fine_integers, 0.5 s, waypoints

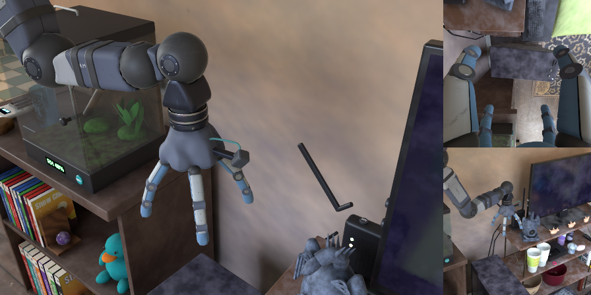R 414 135 204, 5 1 -100, -58 -81 -4, 150, tips 0 -86 147, 86 0 147, 0 86 147, -86 0 147. Base. Camera 871 -235 662, -63 59 -51, 69 72 -2
41377,13450,20365,-29666,9546,-650,15010,0,-8582,14668,8562,0,14674,2,8563,14674,-8563,1,14674,0,0,0

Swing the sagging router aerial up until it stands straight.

41208,13360,20295,-29690,9545,-646,15010,0,-8580,14669,8560,0,14675,2,8560,14675,-8560,1,14675,1571,389,-174
